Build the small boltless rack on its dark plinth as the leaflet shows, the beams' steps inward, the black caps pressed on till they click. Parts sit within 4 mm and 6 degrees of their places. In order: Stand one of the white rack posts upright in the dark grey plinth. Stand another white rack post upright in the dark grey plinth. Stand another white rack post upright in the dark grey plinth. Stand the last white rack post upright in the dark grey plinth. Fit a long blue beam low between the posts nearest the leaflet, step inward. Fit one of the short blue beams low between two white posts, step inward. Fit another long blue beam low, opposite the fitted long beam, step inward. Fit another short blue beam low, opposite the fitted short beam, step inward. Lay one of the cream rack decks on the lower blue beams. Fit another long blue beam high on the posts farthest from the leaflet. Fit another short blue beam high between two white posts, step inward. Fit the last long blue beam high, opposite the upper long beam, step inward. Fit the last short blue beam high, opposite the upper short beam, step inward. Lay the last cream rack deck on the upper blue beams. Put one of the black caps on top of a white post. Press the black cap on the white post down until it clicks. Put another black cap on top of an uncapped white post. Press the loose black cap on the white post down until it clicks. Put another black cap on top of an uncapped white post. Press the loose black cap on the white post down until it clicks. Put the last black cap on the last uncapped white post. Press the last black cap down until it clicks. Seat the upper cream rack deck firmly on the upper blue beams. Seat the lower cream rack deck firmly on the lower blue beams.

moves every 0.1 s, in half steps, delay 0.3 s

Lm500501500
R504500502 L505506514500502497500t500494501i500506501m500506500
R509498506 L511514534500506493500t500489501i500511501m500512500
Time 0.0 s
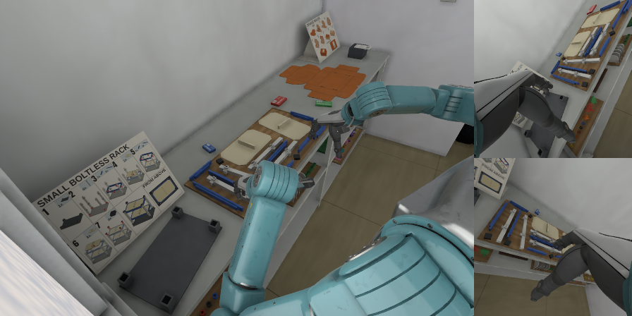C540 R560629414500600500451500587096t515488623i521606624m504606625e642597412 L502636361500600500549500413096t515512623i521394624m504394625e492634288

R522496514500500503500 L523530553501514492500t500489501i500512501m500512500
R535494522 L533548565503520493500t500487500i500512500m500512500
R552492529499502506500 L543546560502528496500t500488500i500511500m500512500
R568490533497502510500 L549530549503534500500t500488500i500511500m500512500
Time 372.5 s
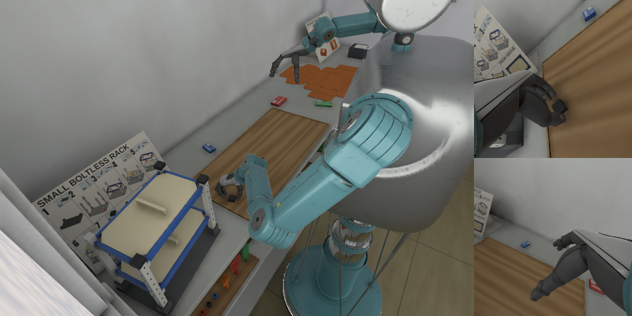C540 R542617513474592469421498561096t515488623i521606624m504606625e647574524 L483698427501600499593498464039t514479625i521425625m504425624e513636347

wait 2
L503482500t501503499i500498500m500498500
L503464500
L501458502501496502500
L500466500501492502500m500499500e491494501
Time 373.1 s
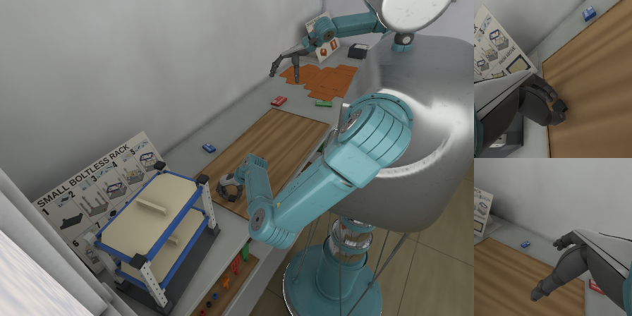C540 R542617513474592469421498561096t515488623i521606624m504606625e647574524 L483698427501600499593498464035t515478625i521427625m504428625e513636346

L500476500501490502500
L500486500501492502500
hold
L500498500500498500500
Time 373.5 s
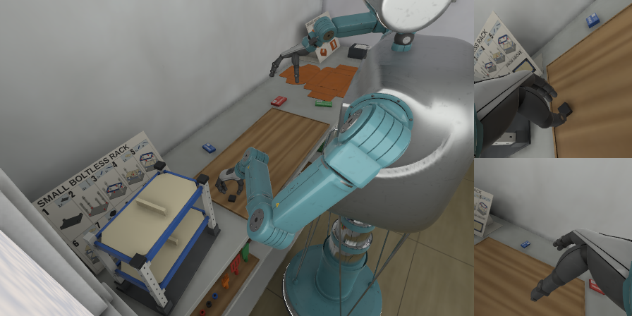C540 R542617513474592469421498561096t515488623i521606624m504606625e647574524 L483690427500600500595499468040t515481624i521425625m504426625e511635346

hold
hold
hold
L500516500
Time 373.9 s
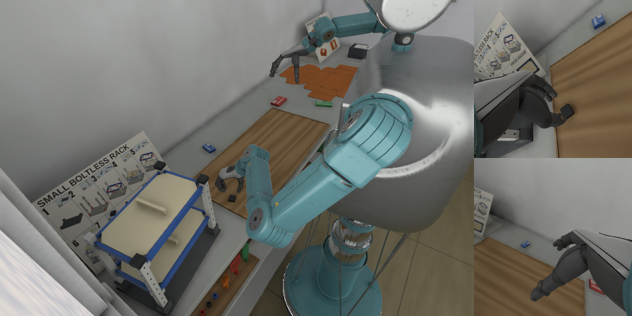C540 R542617513474592469421498561096t515488623i521606624m504606625e647574524 L483689427500600500596500471040t515481624i521425625m504425625e512635346

L500534500
L500542500
L500540500
L500532500
L500522500
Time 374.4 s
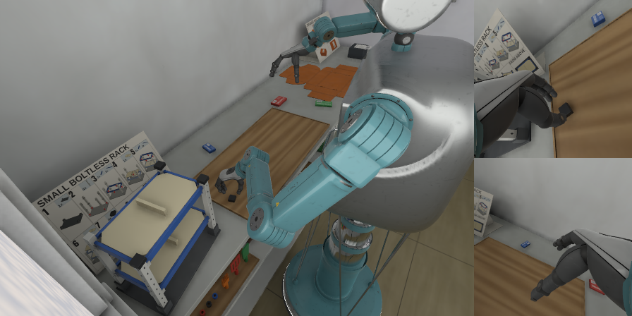C540 R542617513474592469421498561096t515488623i521606624m504606625e647574524 L483693427500600500596500471040t515481624i521425625m504425625e513636347

L500512500
L500506500
hold
hold
